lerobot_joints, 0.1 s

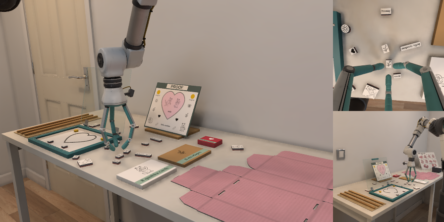R joints 29 111 -88 124 -111 34 9, 124 -464 45, 0 1 -100, -96 -28 0, 26, tips 0 -19 199, 17 10 199, -17 10 199. Torso joints 498. Base. Camera -866 -535 394, 97 -10 -23, -11 -99 -4
{"j1.pos": 29.3, "j2.pos": 110.7, "j3.pos": -87.9, "j4.pos": 124.4, "j5.pos": -110.7, "j6.pos": 33.7, "j7.pos": 9.0, "grip.pos": 15, "thumb_x.pos": 0.0, "thumb_y.pos": -19.3, "thumb_z.pos": 199.5, "index_x.pos": 16.8, "index_y.pos": 9.9, "index_z.pos": 199.4, "middle_x.pos": -17.0, "middle_y.pos": 9.9, "middle_z.pos": 199.5, "t1.pos": 497.7, "forward.pos": 0.0, "left.pos": 0.0, "turn_left.pos": 0.0}

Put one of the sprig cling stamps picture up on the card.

{"j1.pos": 29.3, "j2.pos": 110.4, "j3.pos": -88.0, "j4.pos": 124.4, "j5.pos": -111.3, "j6.pos": 33.8, "j7.pos": 9.4, "grip.pos": 15, "thumb_x.pos": 0.0, "thumb_y.pos": -18.6, "thumb_z.pos": 199.7, "index_x.pos": 17.5, "index_y.pos": 10.2, "index_z.pos": 199.5, "middle_x.pos": -17.4, "middle_y.pos": 10.7, "middle_z.pos": 199.6, "t1.pos": 497.8, "forward.pos": 0.0, "left.pos": 0.0, "turn_left.pos": 0.0}
